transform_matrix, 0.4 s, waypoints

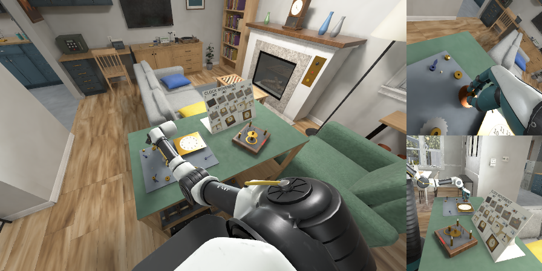R 646 -160 52, 0 0 -100, 99 12 0, 8, tips 15 34 125, 24 56 126, 6 57 126, -10 41 66, -21 39 60. Base. Head -35 46. Camera 59 -49 698, 57 -40 -72, -58 -81 0
matrix: -0.119 0.993 0.003 0.646 0.993 0.119 0.005 -0.160 0.004 0.003 -1.000 0.052; gripper: 0.008; thumb: 0.015 0.034 0.125; index: 0.024 0.056 0.126; middle: 0.006 0.057 0.126; ring: -0.010 0.041 0.066; little: -0.021 0.039 0.060
base: 0.000 0.000 0.000
head: -0.619 0.800

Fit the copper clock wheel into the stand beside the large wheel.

matrix: -0.119 0.993 0.002 0.646 0.993 0.119 0.004 -0.160 0.004 0.003 -1.000 0.055; gripper: 0.000; thumb: 0.016 0.047 0.121; index: 0.023 0.050 0.124; middle: 0.006 0.052 0.123; ring: -0.010 0.041 0.063; little: -0.021 0.040 0.057
